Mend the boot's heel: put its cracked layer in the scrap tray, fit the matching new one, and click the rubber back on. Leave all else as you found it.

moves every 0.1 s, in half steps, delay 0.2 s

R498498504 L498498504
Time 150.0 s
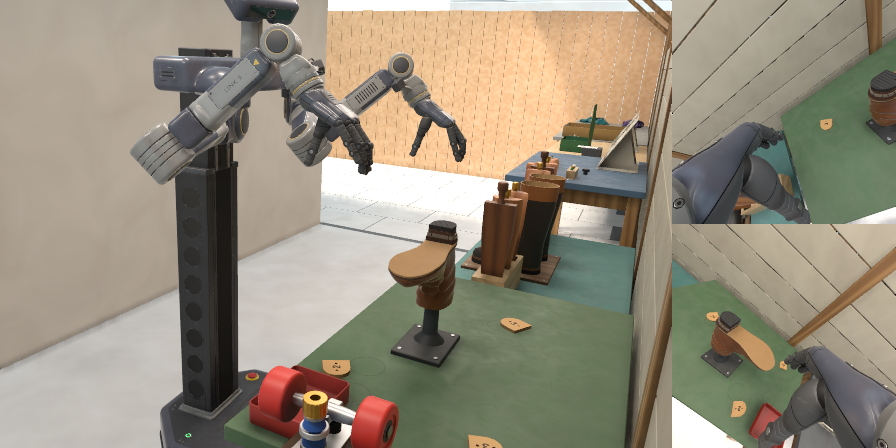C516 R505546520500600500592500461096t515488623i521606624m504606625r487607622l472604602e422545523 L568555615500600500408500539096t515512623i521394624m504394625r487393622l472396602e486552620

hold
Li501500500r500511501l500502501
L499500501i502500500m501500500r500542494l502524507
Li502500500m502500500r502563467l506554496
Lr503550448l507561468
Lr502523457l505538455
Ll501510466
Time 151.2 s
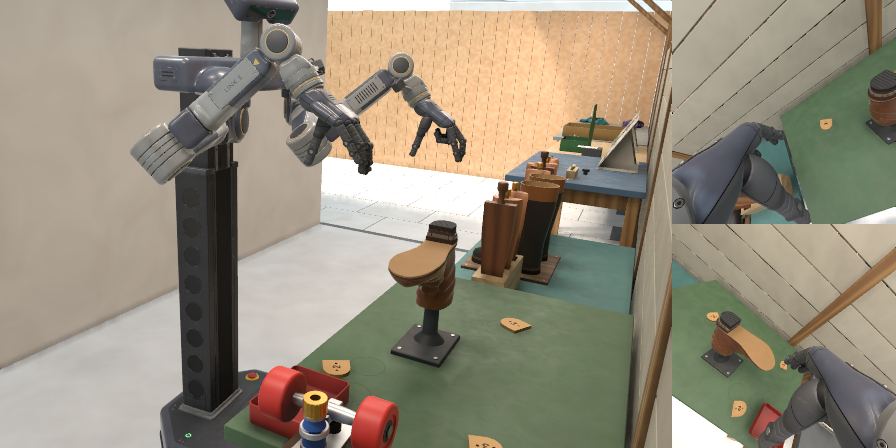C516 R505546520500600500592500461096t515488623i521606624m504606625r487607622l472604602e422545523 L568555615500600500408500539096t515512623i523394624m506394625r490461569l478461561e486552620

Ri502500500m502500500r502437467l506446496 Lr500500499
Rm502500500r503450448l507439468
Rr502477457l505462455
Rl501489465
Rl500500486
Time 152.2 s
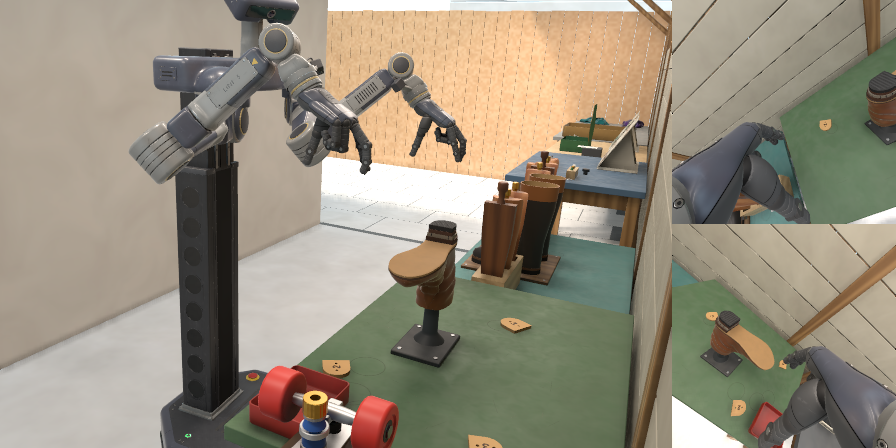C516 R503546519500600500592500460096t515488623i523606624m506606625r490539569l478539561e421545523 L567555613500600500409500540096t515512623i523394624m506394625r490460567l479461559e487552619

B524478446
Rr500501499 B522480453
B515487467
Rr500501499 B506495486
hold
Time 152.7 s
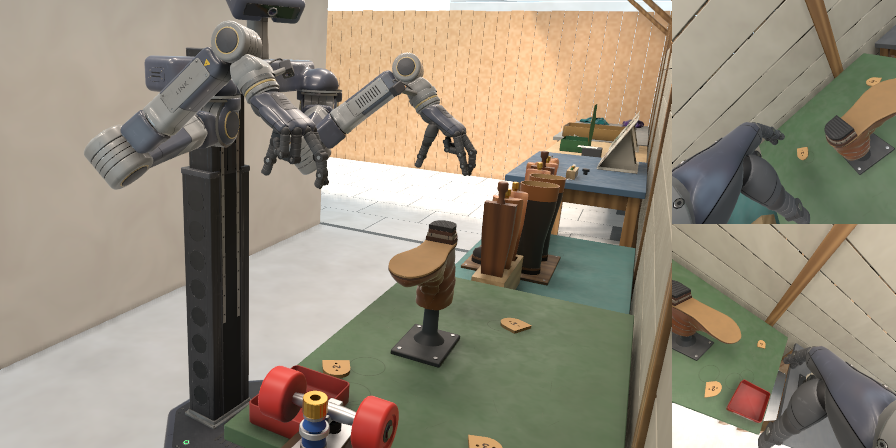C516 R486547494500600501583501445096t515488623i523606624m506606625r490539567l479539560e405546514 L565556576500600501417499555096t515512623i523394624m506394625r490460567l479461559e486552597

hold
hold
hold
hold
hold
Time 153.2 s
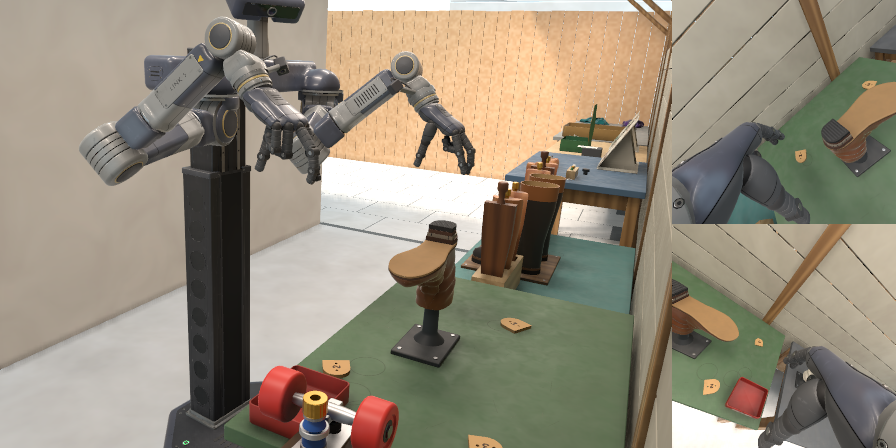C516 R483546494500600500582500443096t515488623i523606624m506606625r490540566l479539560e402545513 L564555575500600500418500557096t515512623i523394624m506394625r490460567l479461559e486552595

hold
hold
Rt500508501i500489501m500492500 L499506493t500492501i500511501m500508500
Rt500512501i500485501m500488500 L497518473500496500500t500488501i500515501m500512500
Rt500512501i501487500m500488500 L495532450500494500500t500488501i501513500m500512500
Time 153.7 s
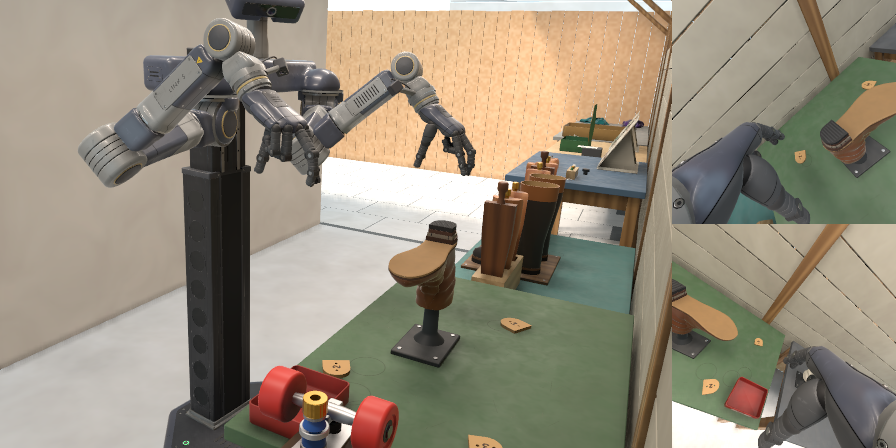C516 R483546493500600500582500443096t515488623i523605624m506606625r490540566l479539560e402545513 L564555573500600500418500557096t515512623i523395624m506394625r490460567l479461559e486552595

R499500501t500512500i501489500m500488500 L492542433499492499500t500488500i501511500m500512500
Rt500506500i500495500m500489500 L493546425499490499500t500494500i500505500m500511500
Rt500505500i500496500m500495500 L493546425499490499500t500495500i500504500m500505500
Ri500499500m501500500 L492542433497492500500i500501500m501500500e496510504
Rt500512500i500494500m500496499r500500498l500500499 L495534447497494500500t500488500i500506500m500504500r500500498l500500499
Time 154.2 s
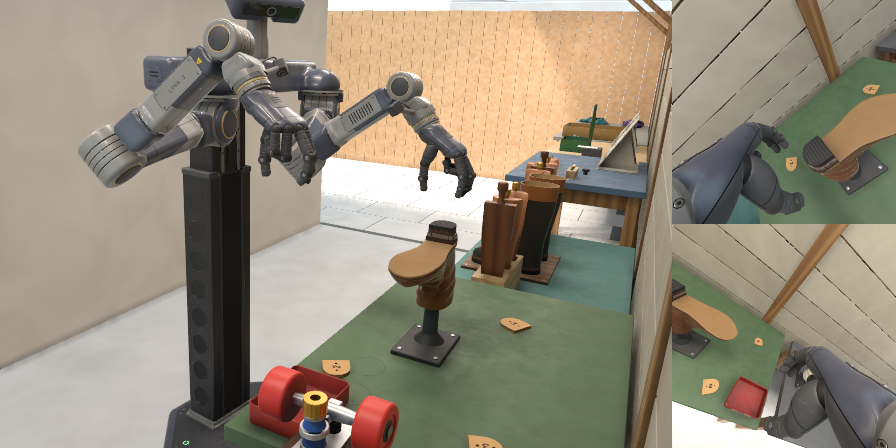C516 R483546493500600500582500443067t515505624i524586625m506588625r490540566l479539560e402546513 L563565558500600500415500552067t515495624i524414625m506412625r490460567l479461559e483558596

R500498503t500503500i500499500m500498500r500500499l500499500 L496520466499496499500t500497500i500501500m500502500r500500499l500500501
Rt500509500i499495500m500494500l500500499 L498510486t500491500i500505500m500506500l500500499
Rt500497500i500502500m500501500r500500501l500500501 L499504496t500503500i500498500m500499500r500500501l500500501
Rm500501500 L499502499m500499500
hold
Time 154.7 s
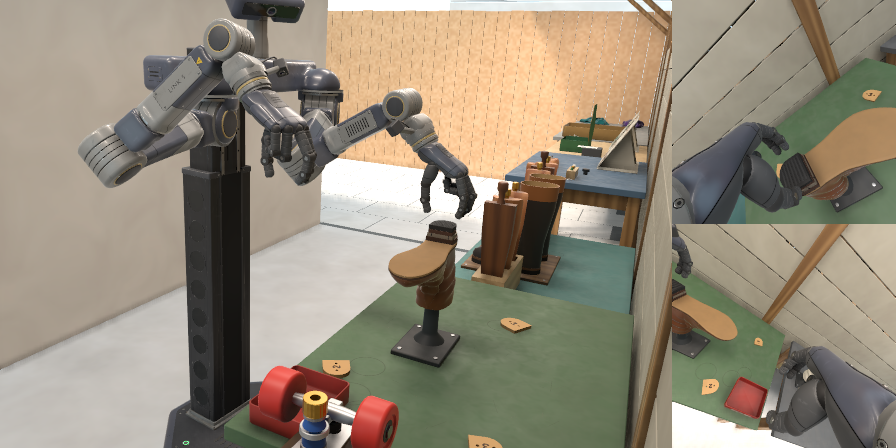C516 R483546493500600500582500443056t515512624i524582625m506583625r490540565l479539559e402546513 L562573545501600500412501548056t515488624i524418625m506417625r490460565l479461559e483560597

hold
Ri500501500
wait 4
R498498507 L500498506
hold
L498498504
L498498504
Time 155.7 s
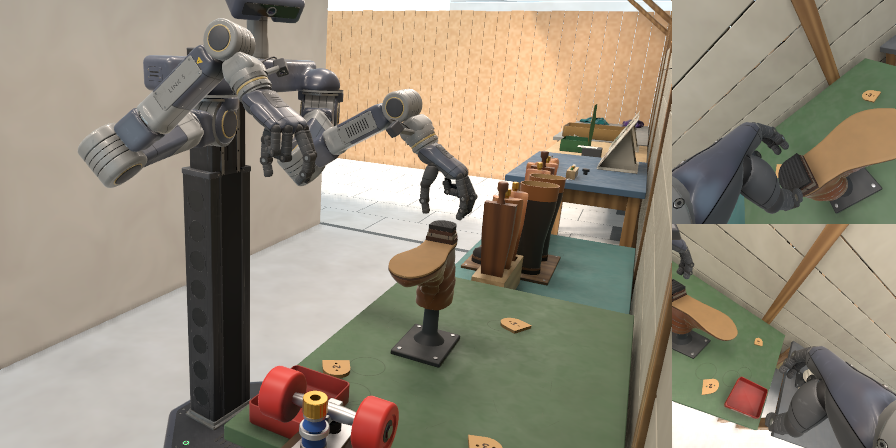C516 R483546493500600500582500443060t515510625i524584625m506584625r490540566l479539560e402546513 L562573544501600500412501548059t515490624i524416625m506416625r490460566l478461560e483560597

hold
L500500503
L500508503500498500500
L500518503
L500520503
L500518503497500500500
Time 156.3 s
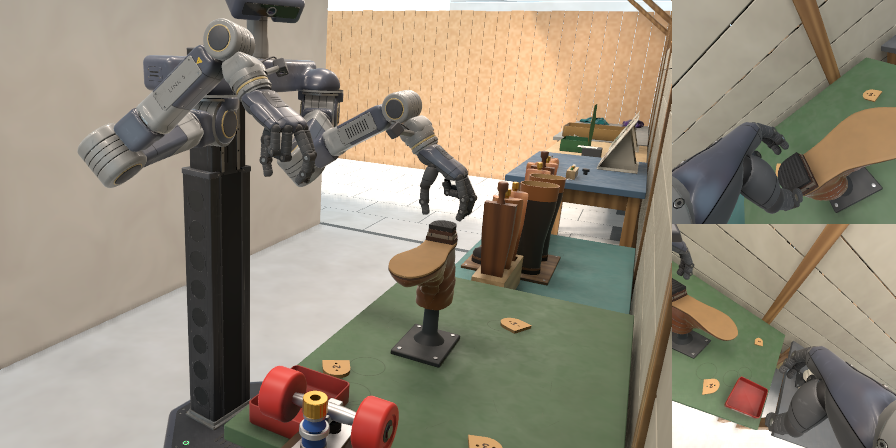C516 R483546493500600500582500443060t515510625i524584625m506584625r490540566l479539560e402546513 L562574544501600500412501547059t515490624i524416625m506416625r490460566l478461560e483560597

L500516503
L500516503500500500500
L500512503
L500510503
L500506503
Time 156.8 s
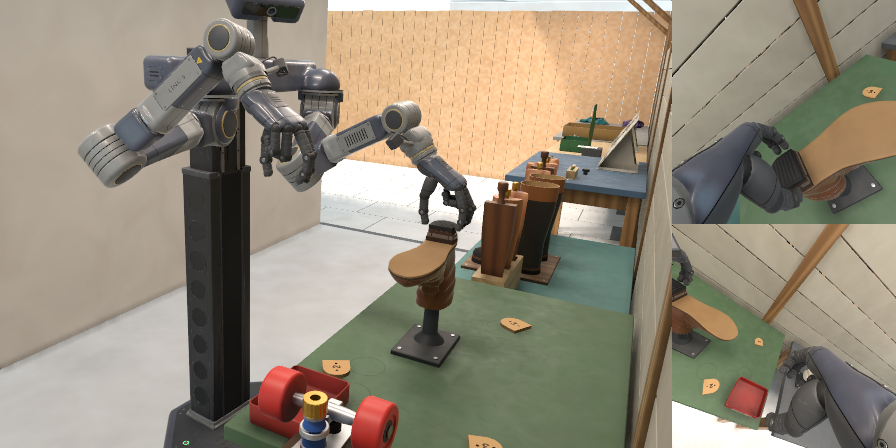C516 R483546493500600500582500443060t515510625i524584625m506584625r490540566l479539560e402546513 L562580544501600499412501547059t515490624i524416625m506416625r490460566l478461560e483564598

hold
hold
Lt500496500i500504500m500504500
Lt500495500i500505500m500505500
Lt500495500i500505500m500505500
Lt500496500i500505500m500505500
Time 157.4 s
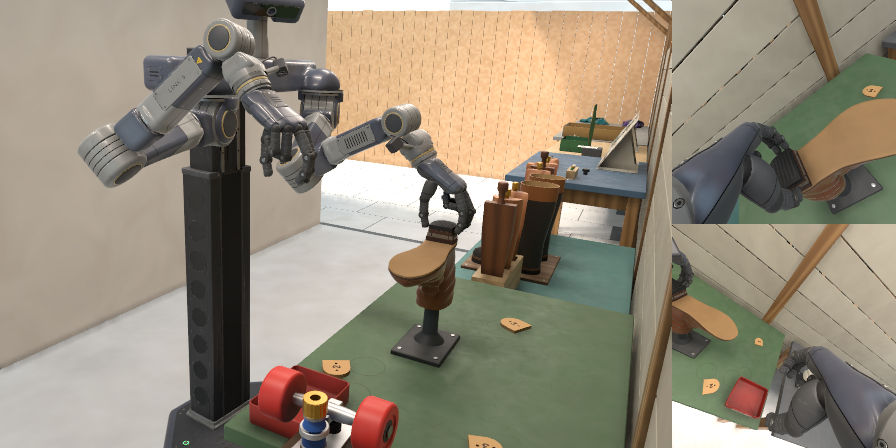C516 R483546493500600500582500443060t515510625i524584625m506584625r490540566l479539560e402546513 L562581544501600499412501547058t515490625i524417625m506416625r490460566l478461560e483565599

Lt500496500i500501500m500502500
Lt500496500m500500499
R498496504 Lt501486498i499507499m500507498r500499498l500500499
Lt502471493i498516497m500516496r500500497l501500497
Lt504460486i498523495m499522493r500500497
L500494503r500500497l501499497
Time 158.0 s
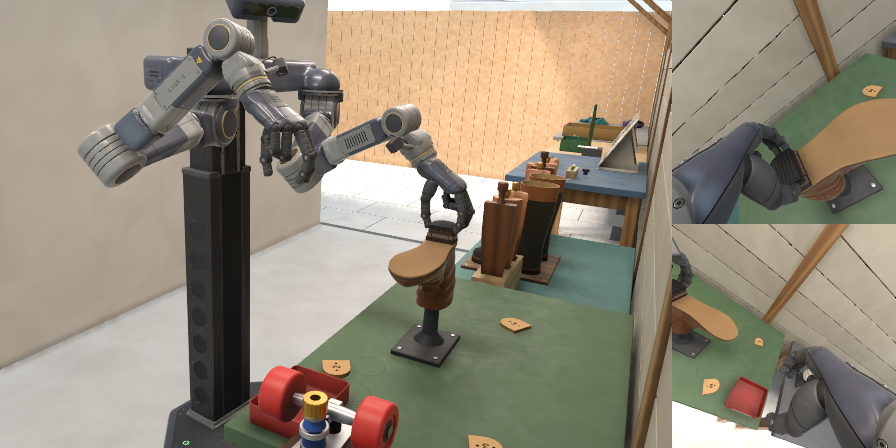C516 R483546493500600500582500443060t515510625i524584625m506584625r490540566l479539560e402545513 L562581544501600499412501547047t515483624i524421625m506421625r490460565l478461559e483565599

R501500504 L498488504t504459485i498523495m499522493r500500497l501499497
R511502512 L498484504r500500497
R525506521 L500478503m500523493r500500497l500500498
R544514535500498500500 L498480504
R565522546500496500500 L498486504r500499497l500500498
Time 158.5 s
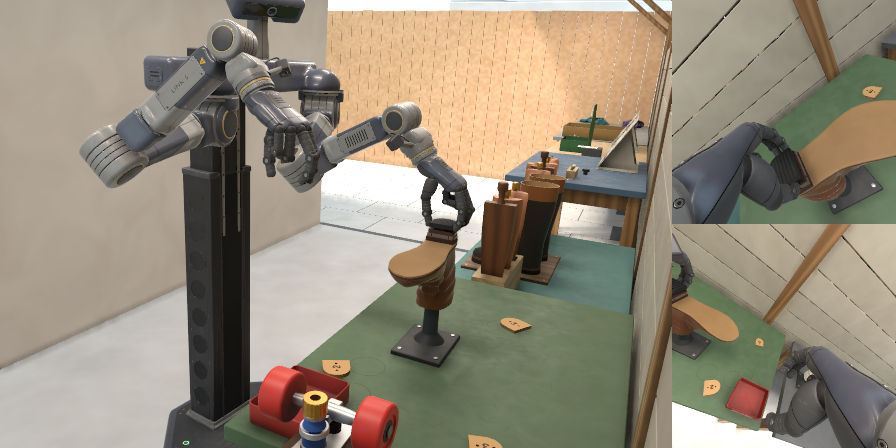C516 R485547494500600500582500443060t515510625i524584625m506584625r490540566l479539560e403545513 L562579544501600499412501547045t515482624i523422625m506422625r490460561l479460555e483564598

R578524551e552498482 L501488504
R579526552499498499500e556494484 L503484506e500486494
R577526556499496499500e560496485 L505472511m499522493r500499498l500499499e502478493
R577524556e568496488 L509460522
R576524555500496500500e571494491 L524456546
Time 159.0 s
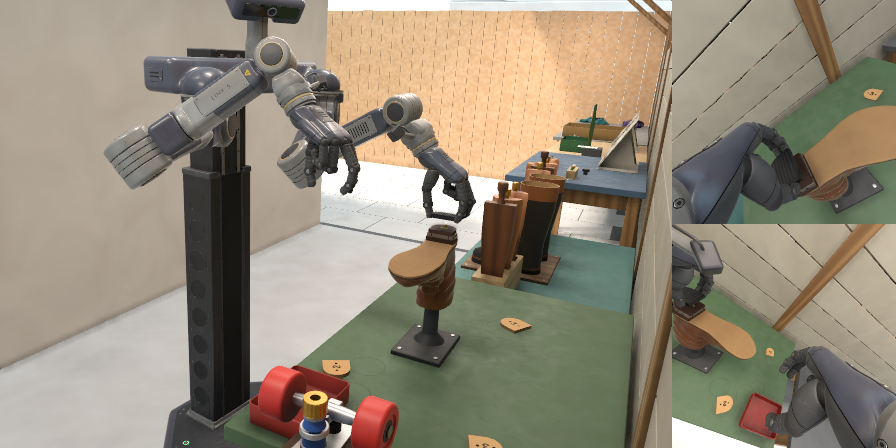C516 R504554507500600500584500445060t515510625i524584625m506584625r490540566l479539560e415545509 L562574545501600499412501547044t515482624i523423625m507423625r490459557l479460552e483561597

R579526555 L539454568r499498499l500499499
R579526555499496499500 L547456579
R579526555 L551458584
R577526554499496499500e576496508 L549458585
R577526554e573496511 L549458585
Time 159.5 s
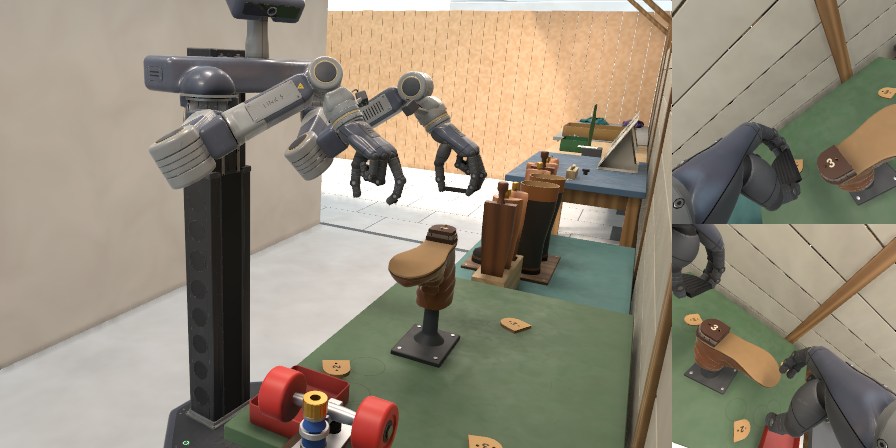C516 R525561522500600500586500448060t515510625i524584625m506584625r490540566l479539560e436544507 L571563560501600499412501547044t515482624i523423625m507423625r490457556l478458551e488556595

R576524555499498499500e576498517 L547458582e547466495
R577524554499496499500e578502522 L543458575e550462497
R576524552e574502527 L535464563e547466500
R573526552500498500500e571502529 L528472550e538476503
R562522546500498500500e561502530 L519480535e530482502
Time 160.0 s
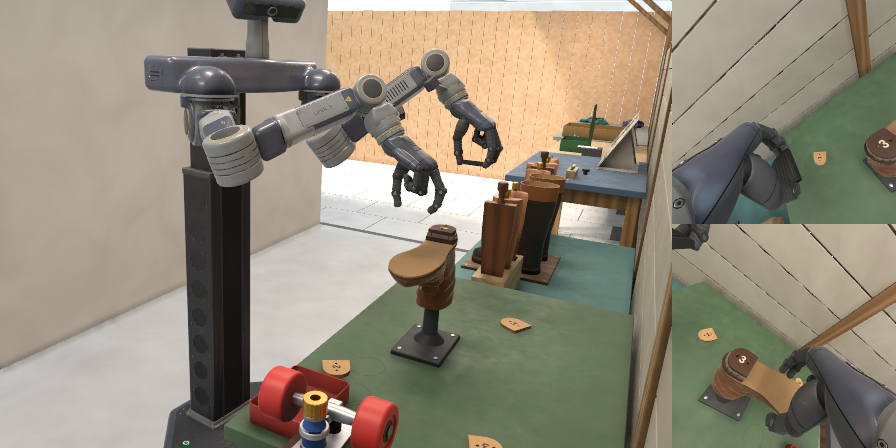C516 R547569536500600499587499451060t515510625i524584625m506584625r490540566l479539560e457543511 L584551582501600499412501547044t515482624i523423625m507423625r490457556l478458551e500547594

R550516536500496497500e546504526 L511486520e514486500
R530510524 Le506494500
R515504513 L497496503
R507500507
hold
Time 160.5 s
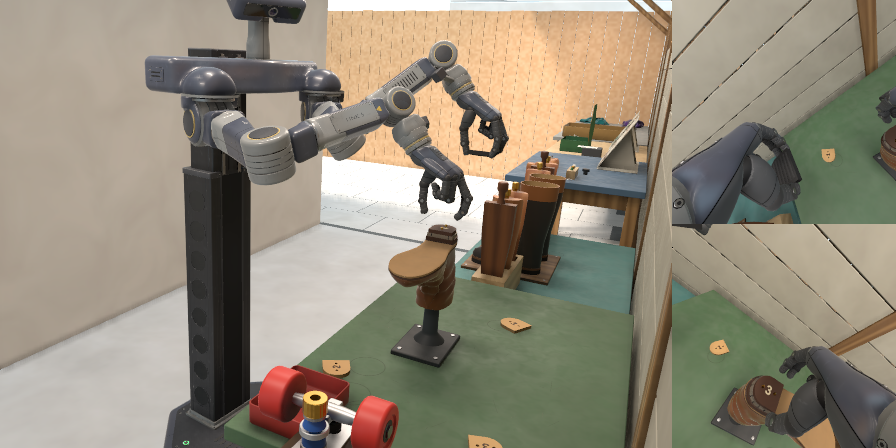C516 R561574546501600499588499453060t515510625i524584625m506584625r490540566l479539560e472543518 L588548588501600499412501547044t515482624i523423625m507423625r490457556l478458551e506543594

R500500503
hold
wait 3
R500498503
R500500503
R500508500
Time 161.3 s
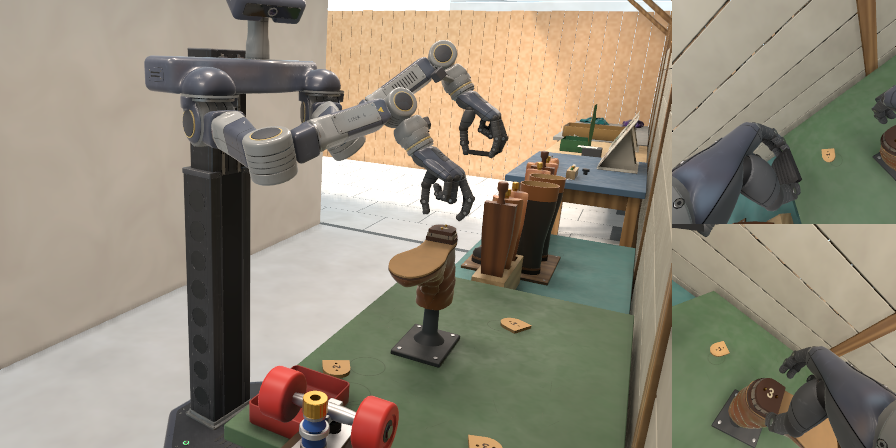C516 R562574547501600499588499453060t515510625i524584625m506584625r490540566l479539560e473544519 L588547588501600499412501547044t515482624i523423625m507423625r490457556l478458551e506543594

R500518494
R500520494
R500518497
R499518501499500501500
R499516501
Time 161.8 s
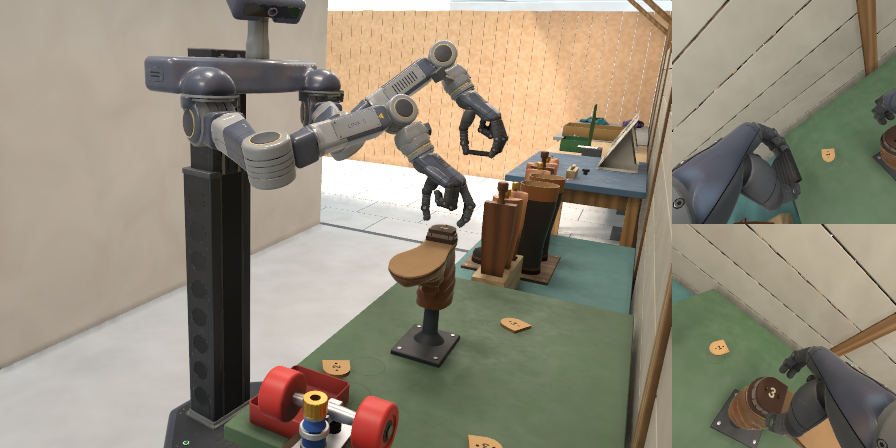C516 R563578545501600500588499453060t515510625i524584625m506584625r490540566l479539560e472545519 L588548588501600499412501547044t515482624i523423625m507423625r490457556l478458551e506543594

R500514503
R499512501
hold
hold
hold
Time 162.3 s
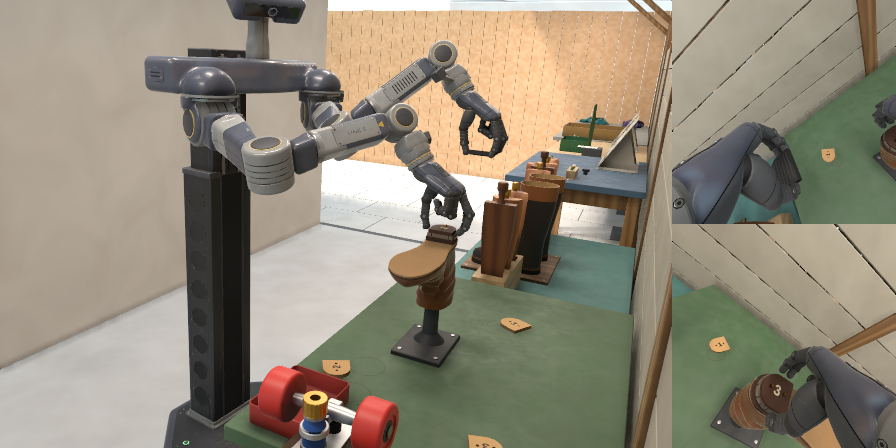C516 R563582545500600499588499453060t515510625i524584625m506584625r490540566l479539560e472548519 L588548588501600499412501547044t515482624i523423625m507423625r490457556l478458551e506543594

hold
Rt500504500i500496500m500496500
Rt500505500i500495500m500495500
Ri500495500m500495500
Rt500504500i500495500m500495500
Rt500504500i500495500m500495500
Rt500499500i500495500m500499500
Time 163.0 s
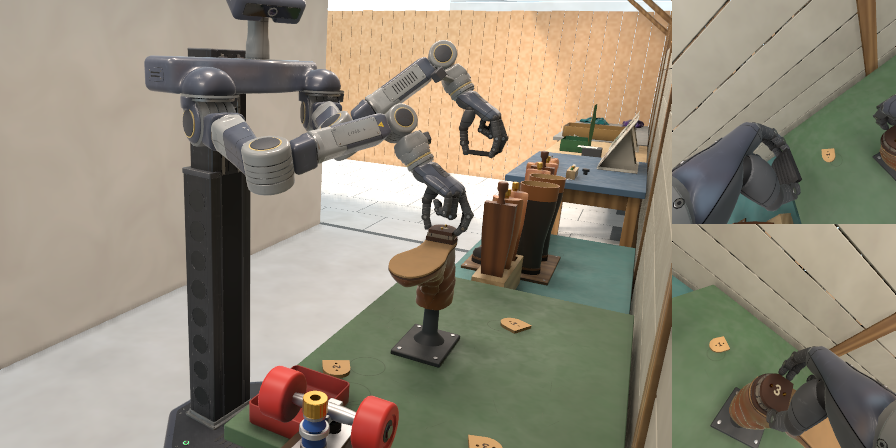C516 R563582545500600499588499453051t515514625i524579625m506579625r490540566l479539560e472548519 L588548588501600499412501547044t515482624i523423625m507423625r490457556l478458551e506543594

Rt500503500i500499500m500499500
Rt501510499i499496500m500496499r500500498l500500498
Rt501517497i499493499m500493498r500500497l501500497
Rt501518497i499492499m500492498r500500497
Rt501518497i499490498m500490498r500500497l501501497
R500490503i499489498r500500497
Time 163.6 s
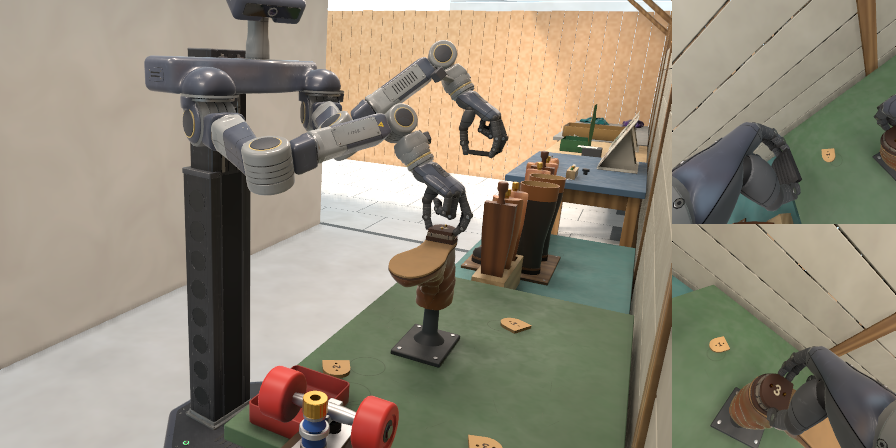C516 R563582545500600499588499453046t515516624i523577626m506577625r490540564l479539558e472548519 L588547588501600499412501547044t515482624i523423625m507423625r490457556l478458551e506543594

R499480501r500500497l500500498
R493474496i500490499r500500497l500500498
R486474485e489484491
R473480468r500501497l500501498e468492481 Lt503459485i499522495m498521493
R461490452e456500476
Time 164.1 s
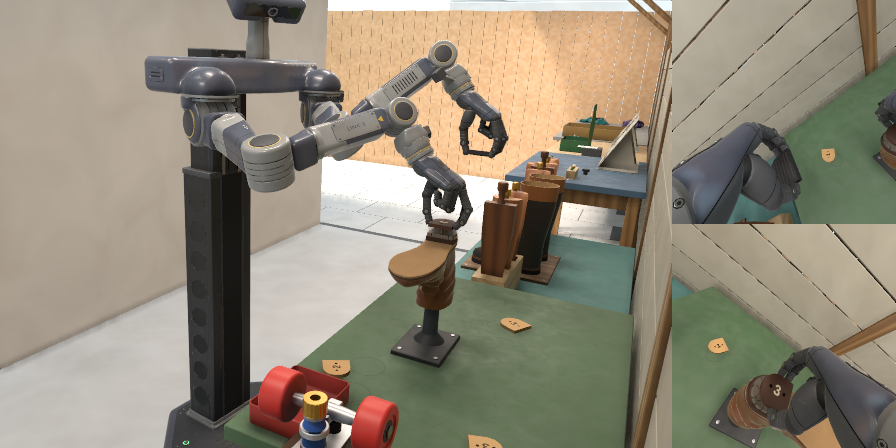C516 R562578544501600499588499453046t515516624i524576626m507577625r490540560l479540554e472547519 L588548588501600499412501547044t515482624i523423625m507423625r490457556l478458551e506543594

R459510451
R463526455r500501498l500501498
R474530469
R485526484
R495522494r499502499
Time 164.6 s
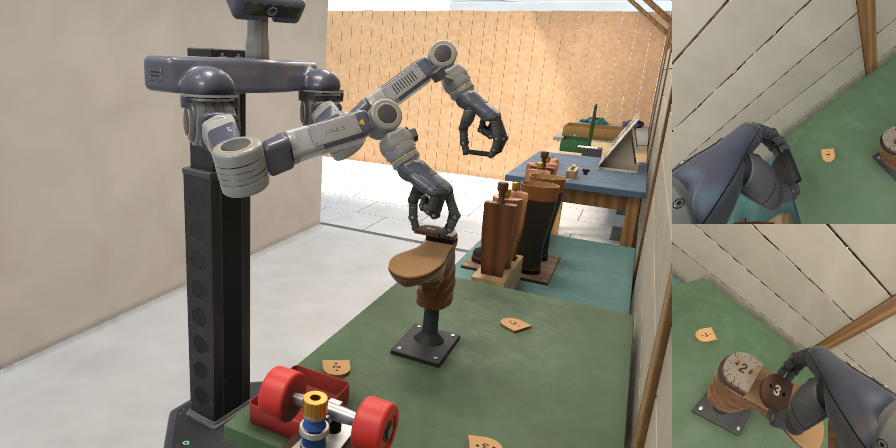C516 R553579533501600499588499453046t515516624i524576626m507577625r490541557l478541552e460548513 L588547588501600499412501547044t515482624i524423625m505423625r490457556l478458551e506543594

R497518500
R499516501
R499514501
hold
hold
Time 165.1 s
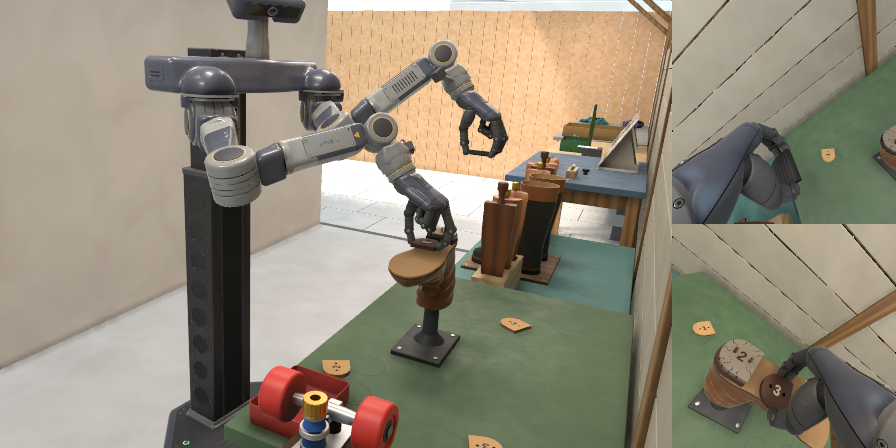C516 R552586530500600499588499453046t515516624i524576626m507577625r490543556l478542551e457552513 L588547588501600499412501547044t515482624i524423625m505423625r490457556l478458551e506543594

R500502503t501514498i499493499m499493499
R500500503t500505500i500498500m500498500
Rt500499500i500501500m500501500
Rt500498500i500502500m500502500
Rt500498500i500504500m500504500
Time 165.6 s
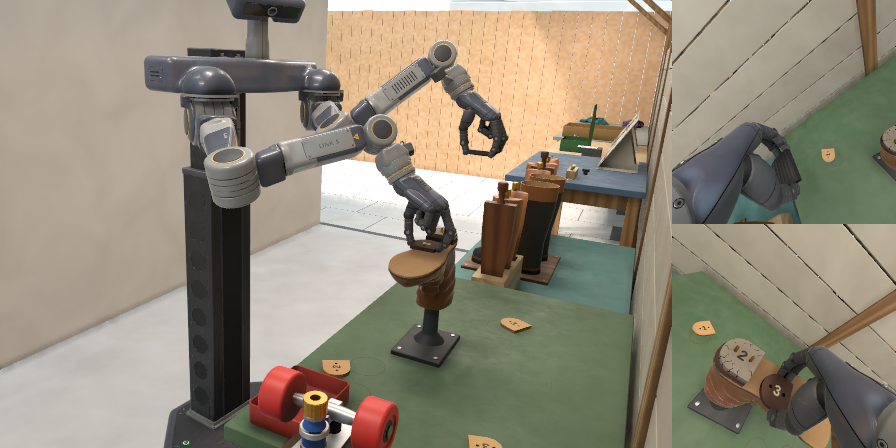C516 R552586530501600499588499453047t515514625i524576626m507577626r490543556l478542551e457553513 L588547588501600499412501547044t515482624i524423625m505423625r490457556l478458551e506543594

Rt500497500i500505500m500505500
Rt500493500i500512500m500510500r500498504l500498504
Rt500495500i500512500m500510500r500499504l500499503
Ri499510499m500508500r500498507l501498506
Ri499502500m500505500l501500503
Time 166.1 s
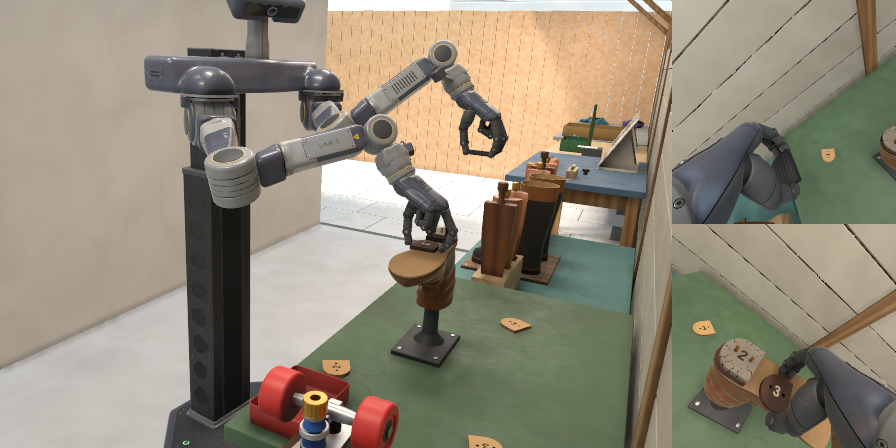C516 R552586530501600499588499453061t515508625i524585626m507585625r490542558l478540553e457553513 L588547588501600499412501547044t515482624i524423625m505423625r490457556l478458551e506543594

Ri500497500r500500504l500500503
Ri500496500r500500502l500500502
R499494501m499501500r500500502
R500484503e503484497
R498472504m500497500r500500502l501500501
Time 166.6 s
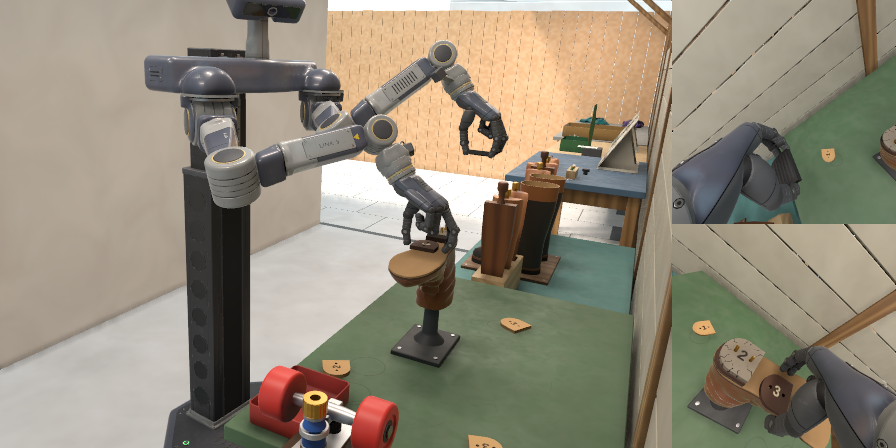C516 R552586530500600499588499453067t515507625i524587625m507590625r490541564l478540558e457553513 L588547588501600499412501547044t515482624i524423625m505423625r490457556l478458551e506543594

R503464509
R509462516m500497500
R523472533m500498500
R535484549
R539492557
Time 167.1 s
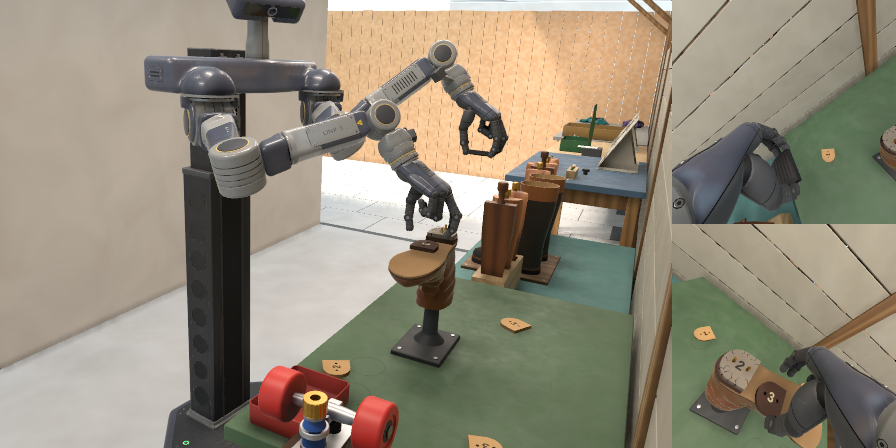C516 R553578532501600499588499453065t515507625i524586625m506587625r490541566l479540559e459548513 L588547588501600499412501547044t515482624i524423625m505423625r490457556l478458551e506543594

R536494554501500499500e546488523
R526496539
R513498523
R505500511
hold
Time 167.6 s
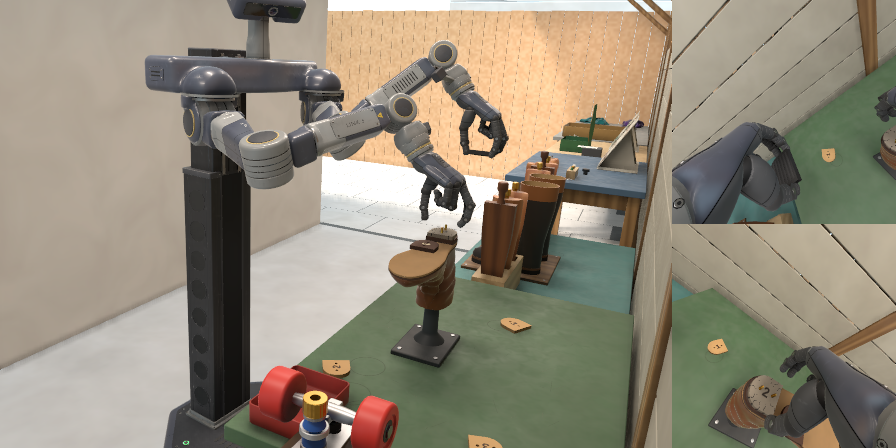C516 R562577545501600500588499453065t515507625i524586625m506586625r490541566l479540559e471545518 L588548588501600499412501547044t515482624i524423625m505423625r490457556l478458551e506543594

R500498503
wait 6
R499500501
hold
hold
hold
R497508503
R496518501
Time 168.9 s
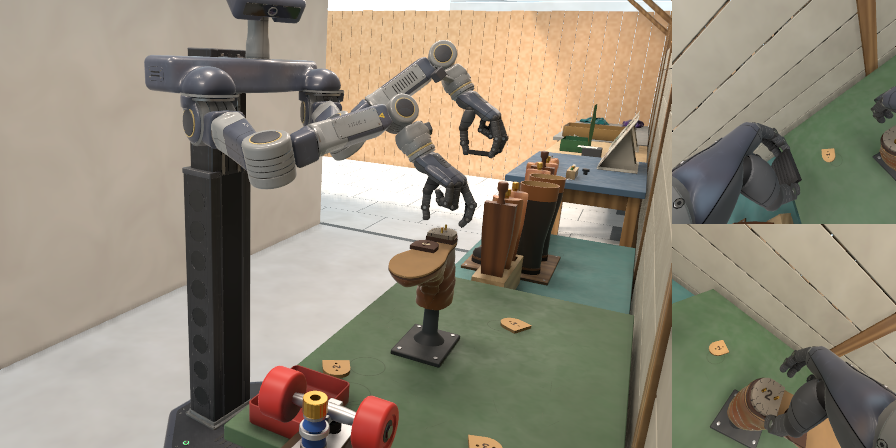C516 R563577545501600500588499453065t515507625i524586625m506586625r490541566l479540559e472545519 L588547588501600499412501547044t515482624i524423625m505423625r490457556l478458551e506543594

R496520501
R496516501
R499514501
R499514501
R499514501
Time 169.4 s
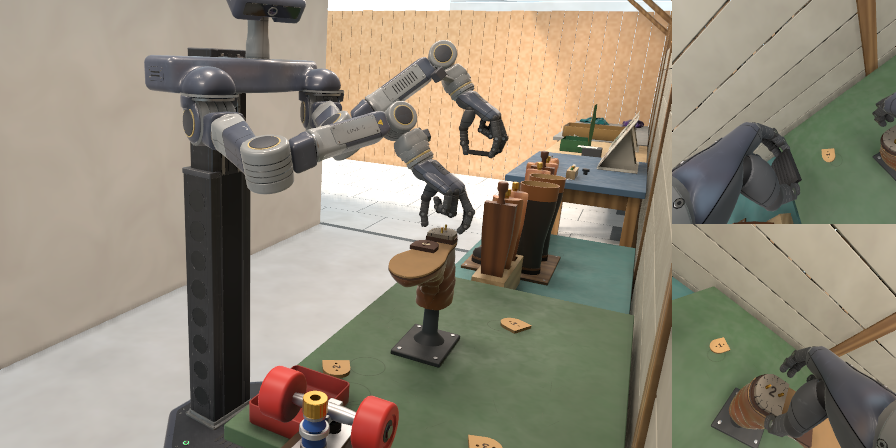C516 R562581545501600500588499453065t515507625i524586625m506586625r490541566l479540559e471548519 L588548588501600499412501547044t515482624i524423625m505423625r490457556l478458551e506543594

R499512501
hold
hold
hold
R498498504497500500500t500504500i500495500m500495500
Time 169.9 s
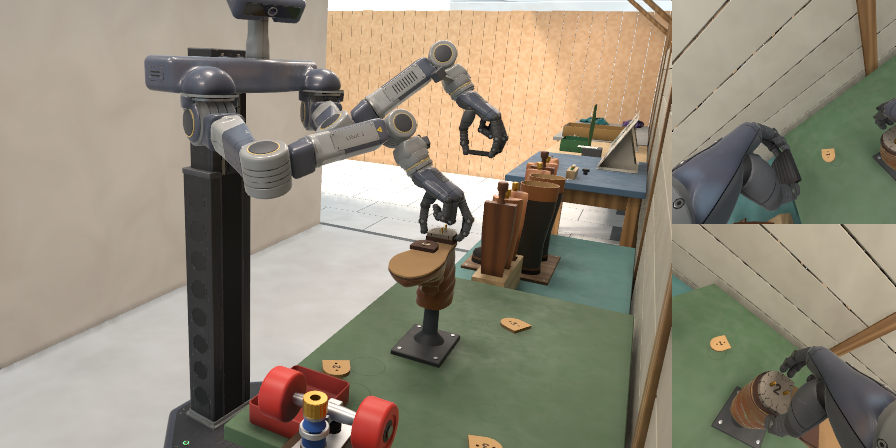C516 R562585545501600500588499453065t515507625i524586625m506586625r490541566l479540559e471550519 L588548588501600499412501547044t515482624i524423625m505423625r490457556l478458551e506543594

hold
R499500501500500500500i500495500m500495500
Rt500504500i500495500m500495500
R499498501i500495500m500495500 Lm500521494
Rt500504500i500501500m500501500
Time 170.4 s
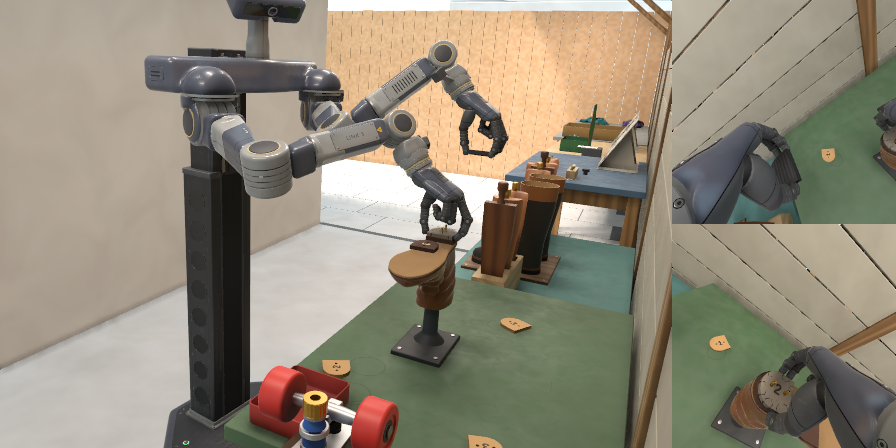C516 R562585545501600499588499453057t515510625i524582625m506582625r490541566l479540559e471550519 L588548588501600499412501547044t515482624i524423625m505423625r490457556l478458551e506543594

Rt500503500i500499500m500499500
Rt501509499i500495500m500495499r500500498l500500499
Rt501515498i499491499m500491498r500500497l500500497
Rt501516498i499490499m500490498
R499494501t501517498i499489499m500489498r500500497l501501497
